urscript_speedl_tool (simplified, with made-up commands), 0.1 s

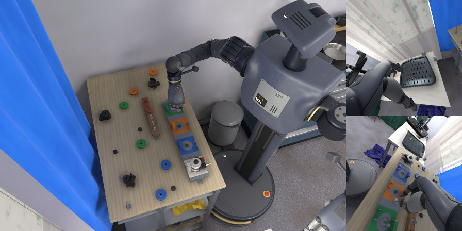R 27 1062 804, -3 99 13, 17 13 -98, 0, tips 15 36 124, 16 55 125, 7 44 64, -10 41 58, -22 41 52. L 405 799 189, 0 100 0, 75 0 66, 96, tips 15 12 123, 21 -106 124, 4 -106 125, -13 -107 122, -28 -104 102. Base. Camera 1199, 0 82 57, 100 0 0

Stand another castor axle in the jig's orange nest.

right: speedl(in_tool([-0.012, 0.163, 0.093, 0.03, -0.03, -0.27]), a=5)
right: rq_move(255)
right: set_thumb([0.000, 0.000, 0.000])
right: set_index([0.000, 0.000, 0.000])
right: set_middle([0.000, 0.000, 0.000])
right: set_ring([0.000, 0.000, 0.000])
right: set_little([0.000, 0.000, 0.000])
left: speedl(in_tool([0.000, 0.000, 0.000, 0.00, 0.00, 0.00]), a=5)
left: rq_move(0)
left: set_thumb([0.000, 0.000, 0.000])
left: set_index([0.000, 0.000, 0.000])
left: set_middle([0.000, 0.000, 0.000])
left: set_ring([0.000, 0.000, 0.000])
left: set_little([0.000, 0.000, 0.000])
set_base([0.000, 0.000, 0.00])
